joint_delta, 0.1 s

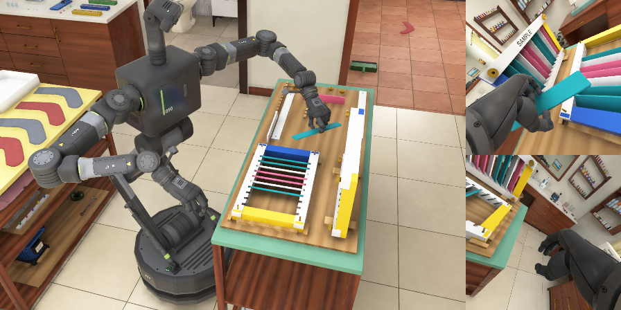R joints 61 79 -63 130 48 -51 47, 445 -276 177, 23 5 -97, 94 25 24, 26, tips 15 27 124, 24 67 125, 6 67 125, -10 40 66, -22 39 60. L joints 75 81 -82 104 92 -29 -9, 501 357 153, 24 -13 -96, -85 45 -27, 23, tips 17 -20 107, 17 -72 108, 6 -45 63, -10 -42 56, -22 -42 51. Torso joints 295. Base. Camera 1181 -907 1171, -52 58 -63, 76 65 -3

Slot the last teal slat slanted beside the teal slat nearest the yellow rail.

R498500500503529567435501t501500500i500500501m500500500r500500501l500500500 L484477516515574521400485t500493498i501506498m500500500r499501501l501500500 B500500500
